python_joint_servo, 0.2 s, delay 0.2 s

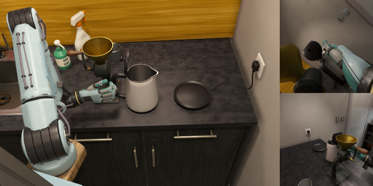R joints -34 58 -3 137 93 -96 102, 620 -72 181, 93 -37 9, -38 -91 15, 0, tips 64 96 79, 23 80 105, 5 85 111, -13 79 106, -32 69 91. Torso joints 767. Camera -168 -538 1062, 63 26 -73, 32 -95 -6
arm.servo_j([-0.602, 1.021, -0.060, 2.394, 1.626, -1.672, 1.777])
arm.gripper.move(0.000)
arm.move_thumb(0.064, 0.096, 0.079)
arm.move_index(0.023, 0.080, 0.105)
arm.move_middle(0.005, 0.085, 0.111)
arm.move_ring(-0.013, 0.079, 0.106)
arm.move_little(-0.032, 0.069, 0.091)
torso.move(0.767)

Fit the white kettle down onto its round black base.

arm.servo_j([-0.631, 1.207, -0.125, 2.331, 1.559, -1.704, 1.998])
arm.move_ring(-0.014, 0.079, 0.105)
